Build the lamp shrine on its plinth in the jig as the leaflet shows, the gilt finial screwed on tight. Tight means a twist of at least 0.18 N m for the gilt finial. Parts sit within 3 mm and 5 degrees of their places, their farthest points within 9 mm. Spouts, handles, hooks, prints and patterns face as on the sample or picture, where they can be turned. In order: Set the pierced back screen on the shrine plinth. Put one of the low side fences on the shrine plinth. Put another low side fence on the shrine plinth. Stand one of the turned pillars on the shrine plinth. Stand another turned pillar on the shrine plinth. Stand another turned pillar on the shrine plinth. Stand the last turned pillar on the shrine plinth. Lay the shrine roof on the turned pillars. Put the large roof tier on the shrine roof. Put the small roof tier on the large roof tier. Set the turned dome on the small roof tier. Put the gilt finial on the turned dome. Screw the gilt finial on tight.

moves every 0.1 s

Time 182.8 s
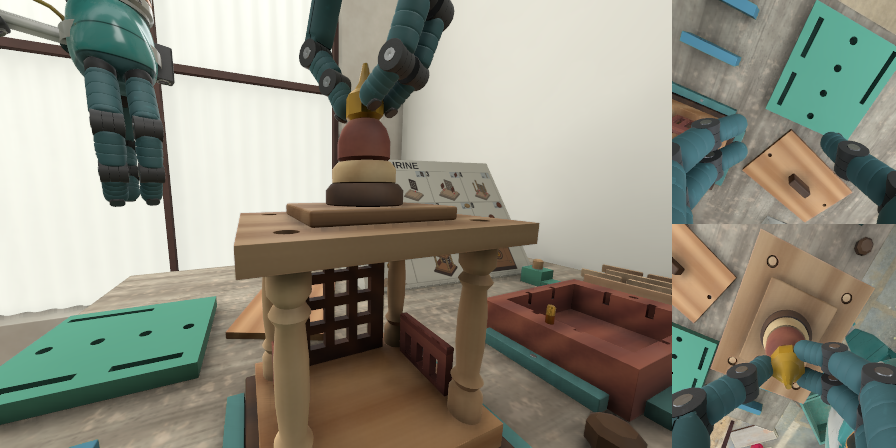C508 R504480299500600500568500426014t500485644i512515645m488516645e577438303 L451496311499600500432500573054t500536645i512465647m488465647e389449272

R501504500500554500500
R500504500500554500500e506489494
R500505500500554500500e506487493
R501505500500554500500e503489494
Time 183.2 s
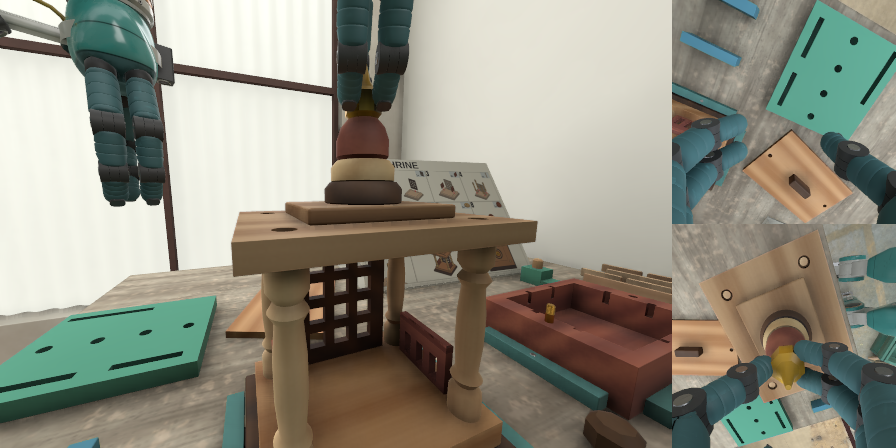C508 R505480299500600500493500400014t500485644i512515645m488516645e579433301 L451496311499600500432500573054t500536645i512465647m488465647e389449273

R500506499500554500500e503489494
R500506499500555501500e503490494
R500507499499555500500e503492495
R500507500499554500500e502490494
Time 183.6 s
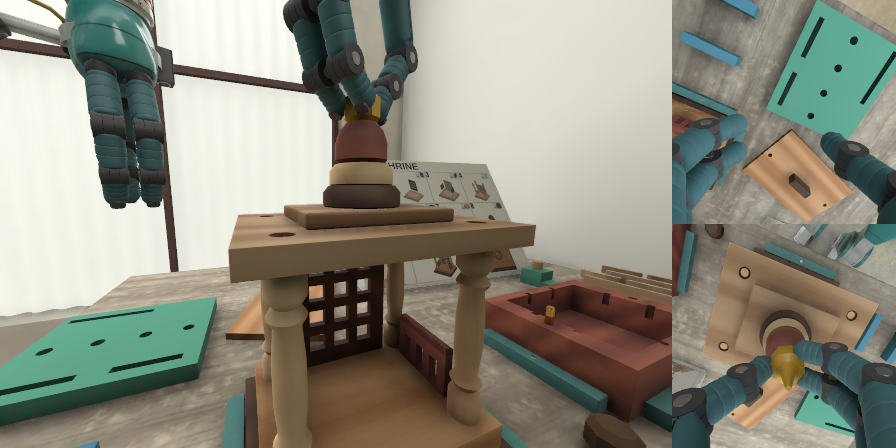C508 R505481299499600500429499430014t500485644i512515645m488516645e580428298 L451496311499600500432500573054t500536645i512465647m488465647e389449272

R500508500500554500500e501489493
R500508499500554500500e500489493
R500509500499554500500e499489493
R500509500499554500500
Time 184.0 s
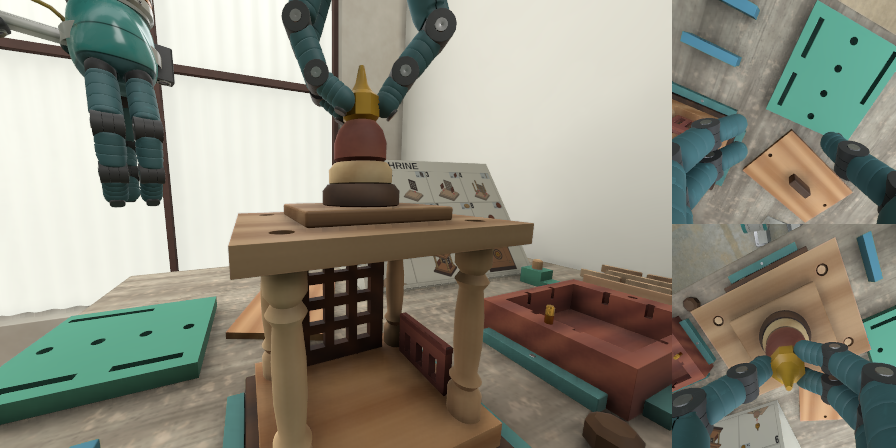C508 R505480298499600501401499513014t500485644i512515645m488516645e581422294 L451496311499600500432500573054t500536645i512465647m488465647e389449273

R500510500499554500500
R500510500499554499500e497490494
R499510501499555499500e495488493
R499510501499555500500e495489493
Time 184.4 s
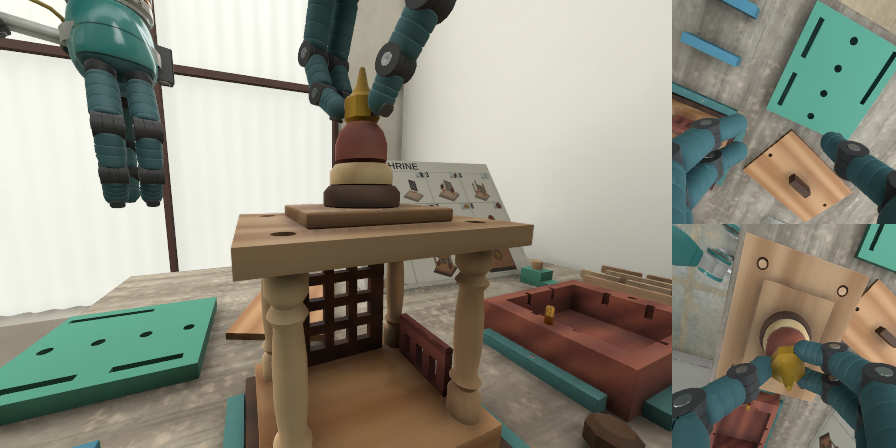C508 R505481298499600501442499581014t500485644i512515645m488516645e580417290 L451496311499600500432500573054t500536645i512465647m488465647e389449273

R500510501499550500500e496491493
R500510501499531499500
R500509501499512499500
hold
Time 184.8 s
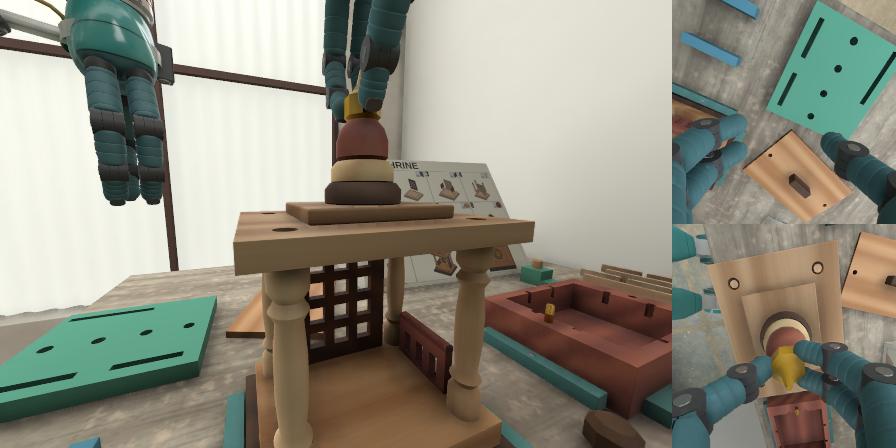C508 R505480298500600501477499597014t500485644i512515645m488516645e579413288 L451496311499600500432500573054t500536645i512465647m488465647e389449273

hold
R500509501499515500500
R499509501499530500500
R500509501499536499500
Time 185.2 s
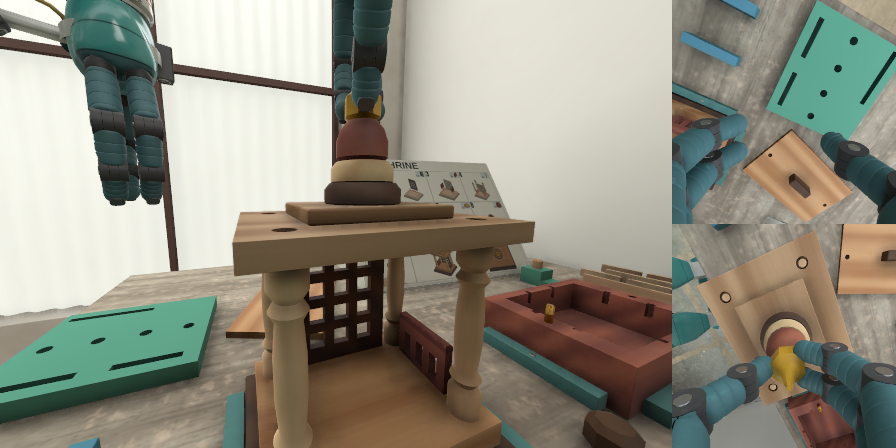C508 R505480298499600501506499600014t500485644i512515645m488516645e579412287 L451496311499600500432500573054t500536645i512465647m488465647e389449273

R500509501499535499500e497501502
R500509501499522499500e498504505
hold
hold
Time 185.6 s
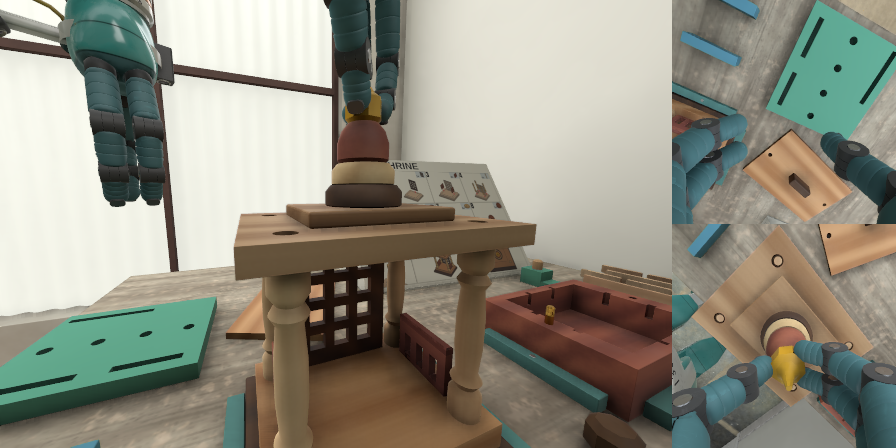C508 R505481298500600501531499595014t500485644i512515645m488516645e578412287 L451496311499600500432500573054t500536645i512465647m488465647e389449272

hold
R500509501499516500500
R500509501499531500500e499502502
R500510501499536499500e498501502
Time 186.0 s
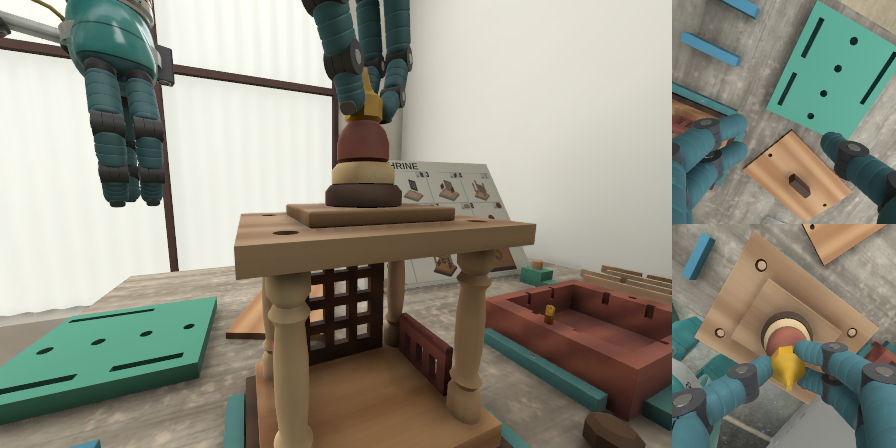C508 R504481298500600501557499582014t500485644i512515645m488516645e578411287 L451496311499600500432500573054t500536645i512465647m488465647e389449273

R500510501499535499500e497498500
R500509501499522499500
R501510500499508500500
hold
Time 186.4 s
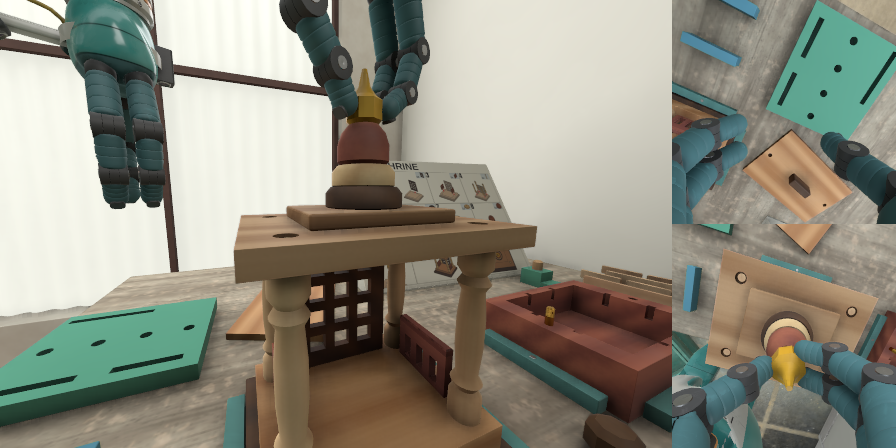C508 R504481298500600501577500564014t500485644i512515645m488516645e578410286 L451496311499600500432500573054t500536645i512465647m488465647e389449272

hold
R501509501499507499500
R501509501499512499500
R501509500499509499500
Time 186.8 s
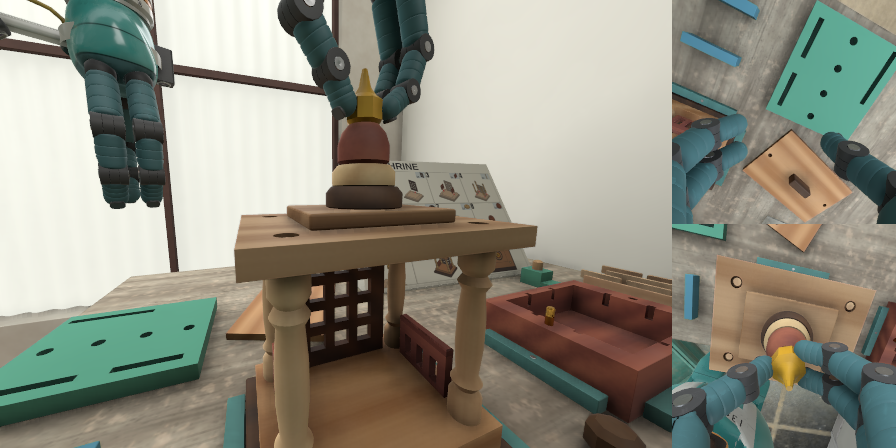C508 R504481298500600501582499558014t500485644i512515645m488516645e577410285 L451496311499600500432500573054t500536645i512465647m488465647e389449272

hold
hold
R501503500499497500500t500521490i500484494m500483494
R501499500499494500500t500507497i500494498m500494498e502506504
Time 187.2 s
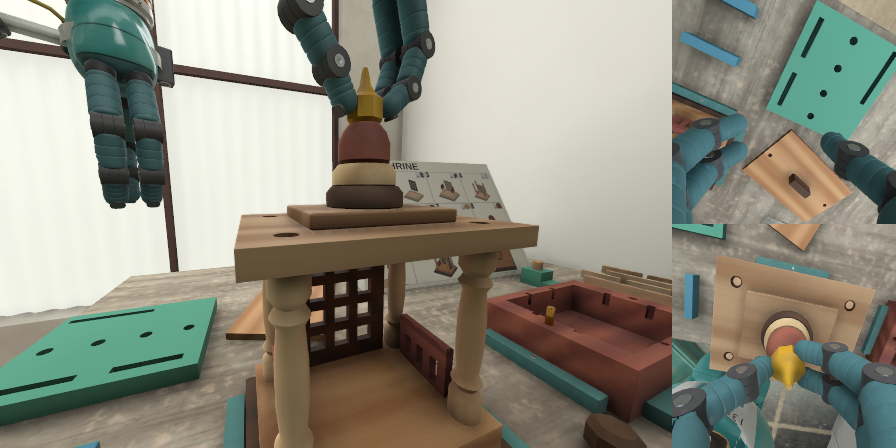C508 R504480298501600500581499558015t500485644i512516645m488516646e577410285 L451496311499600500432500573054t500536645i512465647m488465647e389449272

R501498501499496500500t500499500i500501500m500501500
R501496501500498500500t500498500i500502500m500502500e502505504
R501486501t500498500i500503500m500503500
R504475503t500497500i500503500m500504500
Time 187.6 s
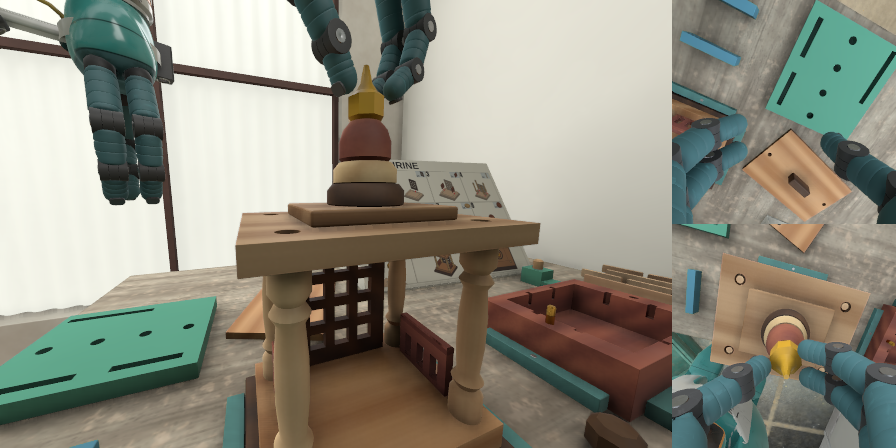C508 R505476299501600500579499561020t500481644i512519646m488519646e579411286 L451496311499600500432500573054t500536645i512465647m488465647e389449272

R515470511500497500500t500487500i500512500m500512500e514503498
R526472521500494500500t500486501i500513501m500512501e522512502
R535481529499493500500i500511501m500510501e525514501
R538490531499492500500t500495501e525512498
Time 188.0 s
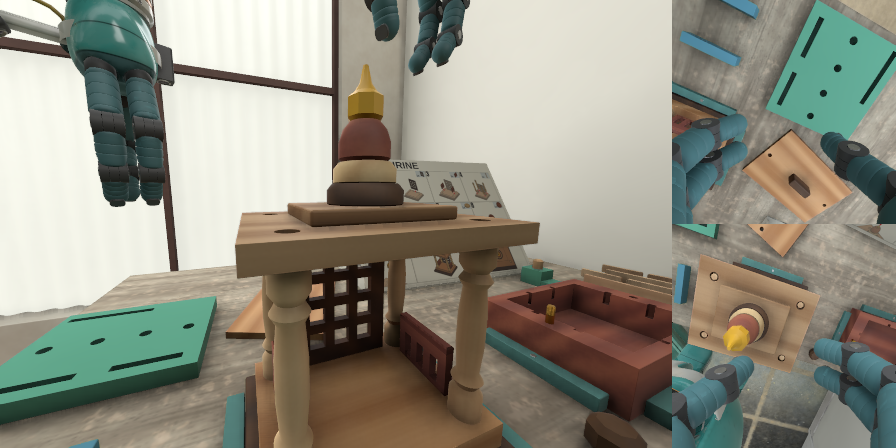C508 R517465308500600500574500567046t500468645i512531647m488531647e587414286 L451496311499600500432500573054t500536645i512465647m488465647e389449272

R536496529500492500500
R532501526501493499500t500498500
R522508518500495499500
R512511510500497500500
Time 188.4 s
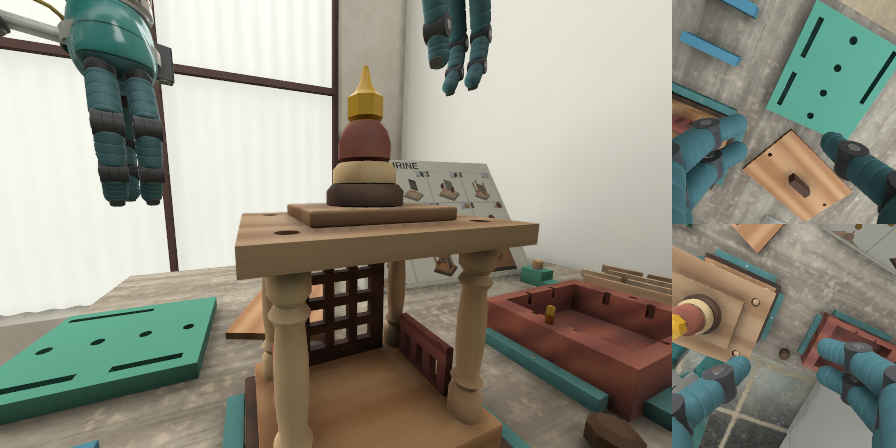C508 R529467318500600500567500574050t500466646i512532647m488533647e595420285 L451496311499600500432500573054t500536645i512465647m488465647e389449272

R505508504
hold
hold
hold
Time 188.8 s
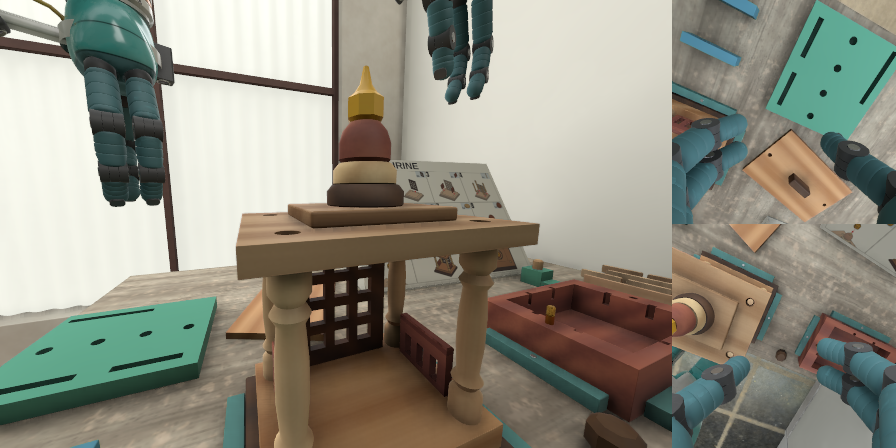C508 R530468318500600500567500574050t500466646i512532647m488533647e597421285 L451496311499600500432500573054t500536645i512465647m488465647e389449272

hold
hold
hold
hold
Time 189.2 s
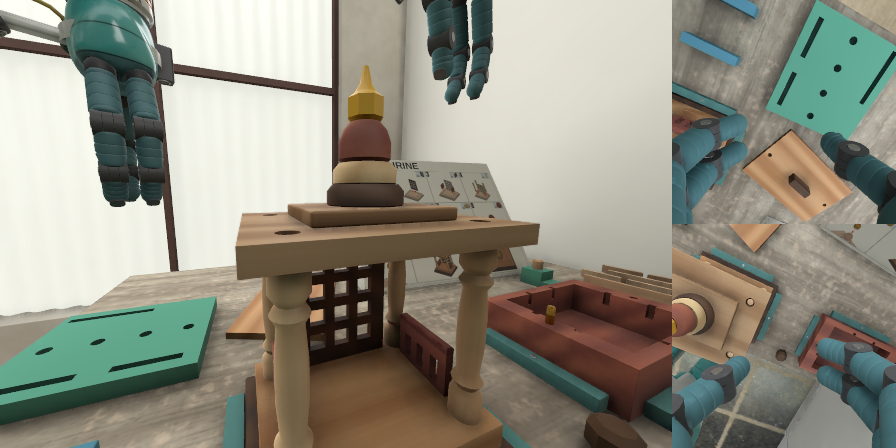C508 R530468318500600500567500574050t500466646i512532647m488533647e597421285 L451496311499600500432500573054t500536645i512465647m488465647e389449272

done
